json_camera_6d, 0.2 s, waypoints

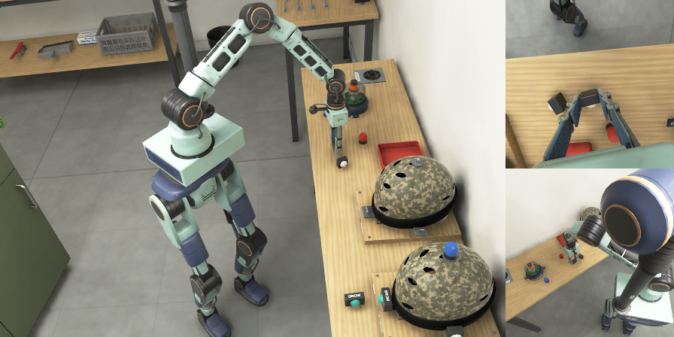R 315 -91 1874, 12 73 68, -17 -66 73, 37. Base. Camera 1290, -12 -72 -68
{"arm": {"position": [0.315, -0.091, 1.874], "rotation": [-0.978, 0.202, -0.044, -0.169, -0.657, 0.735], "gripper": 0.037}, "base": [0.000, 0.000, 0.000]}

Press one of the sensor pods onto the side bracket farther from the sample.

{"arm": {"position": [0.315, -0.104, 1.856], "rotation": [-0.971, 0.224, -0.082, -0.211, -0.647, 0.733], "gripper": 0.000}, "base": [0.000, 0.000, 0.000]}
